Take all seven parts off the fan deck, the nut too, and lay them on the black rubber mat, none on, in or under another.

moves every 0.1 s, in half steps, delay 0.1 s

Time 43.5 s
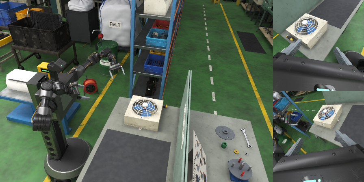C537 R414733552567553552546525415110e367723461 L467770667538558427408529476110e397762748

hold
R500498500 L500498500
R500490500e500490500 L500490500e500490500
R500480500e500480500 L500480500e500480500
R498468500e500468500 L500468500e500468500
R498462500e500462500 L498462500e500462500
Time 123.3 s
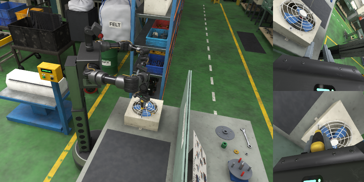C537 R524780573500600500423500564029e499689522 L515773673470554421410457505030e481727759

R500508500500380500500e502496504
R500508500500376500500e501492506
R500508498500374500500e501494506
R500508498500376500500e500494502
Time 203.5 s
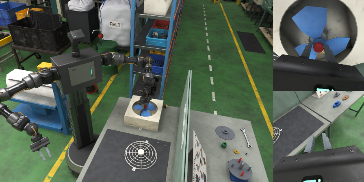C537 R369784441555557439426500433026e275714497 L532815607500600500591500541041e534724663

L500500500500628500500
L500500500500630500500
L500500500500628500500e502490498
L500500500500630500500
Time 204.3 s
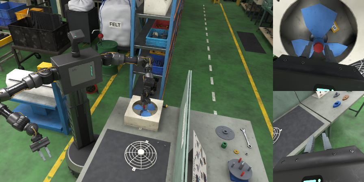C537 R369784441555557439426500433026e275714497 L532815607500600500521500402041e534722662

L500500500500628500500
L500500500498628500500
L500500500500626500500
L500498500500628500500
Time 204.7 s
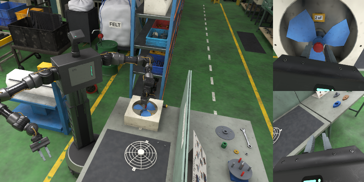C537 R369784441555557439426500433026e275715497 L532815607500600500437500422041e535721662

L500500500500628500500e503488494
L500500502500628500500
L500500500500628500500
L500500500500628500500
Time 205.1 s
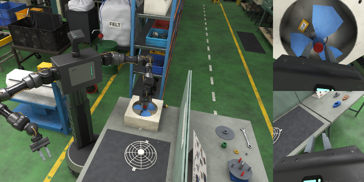C537 R369784441555557439426500433026e275714497 L532815607500600500400500500041e535719661

L502500500500628500500
L502498500500628500500
L500500500500620502500
L498500500500578502500
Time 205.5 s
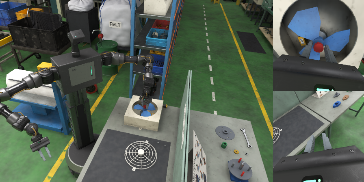C537 R369784441555557439426500433026e275714497 L532815607500600500436500577041e535718661

L500500500500532500500
hold
L500500502500500500500
hold
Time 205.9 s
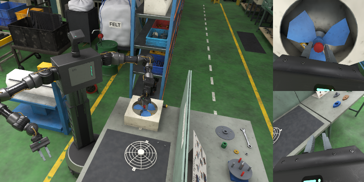C537 R369784441555557439426500433026e275714497 L532815607500600500448500585041e535718661

hold
L500500500500500500460
L500500500500500500460
L500500500500500500460
L500500500500500500469
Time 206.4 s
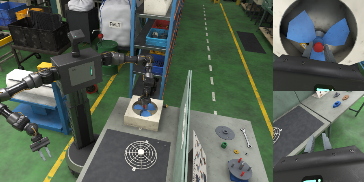C537 R369784441555557439426500433026e275714497 L532815607500600500448500585030e535718661

hold
hold
L500500500500472500500e500496496
L500500500500426500500
L500500500500388500500
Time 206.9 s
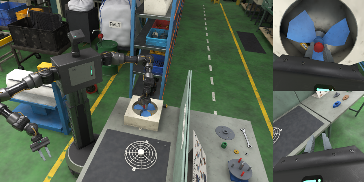C537 R369784441555557439426500433026e275714497 L532815607500600500438500578029e535718661

L500500500500374500500
L500500500500372500500
L500500500500370500500e500502500
L500500500500372500500
